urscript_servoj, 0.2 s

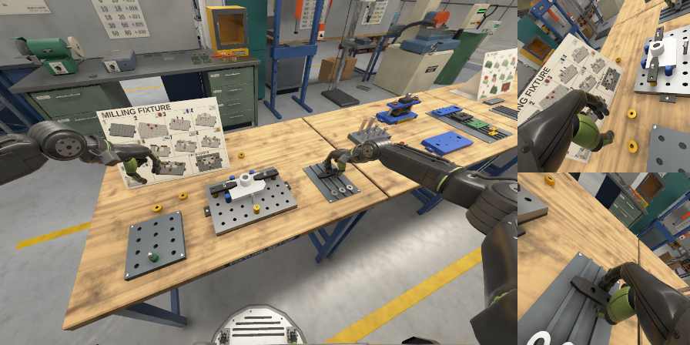R joints 75 49 -90 67 87 -38 -3, 625 -324 27, 1 0 -100, 94 35 0, 30, tips 14 24 124, 23 70 125, 6 69 125, -10 41 66, -21 39 59. L joints 113 75 -117 106 90 -47 7, 489 335 161, -1 0 -100, -91 42 0, 29, tips 15 -25 124, 23 -69 125, 6 -69 126, -10 -40 66, -21 -39 60. Torso joints 459. Base. Head -1 46. Camera 104 -1 569, 69 -1 -72, -2 -100 0
servoj([1.3037, 0.8568, -1.5745, 1.1720, 1.5101, -0.6612, -0.0448]) # right
rq_move(174) # right
set_thumb([0.014, 0.024, 0.124]) # right
set_index([0.023, 0.070, 0.125]) # right
set_middle([0.006, 0.069, 0.125]) # right
set_ring([-0.010, 0.041, 0.066]) # right
set_little([-0.021, 0.039, 0.059]) # right
servoj([1.9745, 1.3007, -2.0485, 1.8537, 1.5764, -0.8183, 0.1256]) # left
rq_move(178) # left
set_thumb([0.015, -0.025, 0.124]) # left
set_index([0.023, -0.069, 0.125]) # left
set_middle([0.006, -0.069, 0.126]) # left
set_ring([-0.010, -0.040, 0.066]) # left
set_little([-0.021, -0.039, 0.060]) # left
set_torso([0.459])
set_base([0.000, 0.000, 0.0000])
set_head([-0.0177, 0.8042])

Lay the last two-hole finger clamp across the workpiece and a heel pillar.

servoj([1.3026, 0.8551, -1.5744, 1.1688, 1.5126, -0.6614, -0.0475]) # right
rq_move(193) # right
set_thumb([0.015, 0.028, 0.124]) # right
set_index([0.023, 0.065, 0.125]) # right
set_middle([0.006, 0.065, 0.126]) # right
set_little([-0.021, 0.039, 0.060]) # right
servoj([1.9742, 1.2999, -2.0484, 1.8529, 1.5767, -0.8182, 0.1255]) # left
set_middle([0.006, -0.069, 0.125]) # left
set_base([0.000, 0.000, 0.0001])
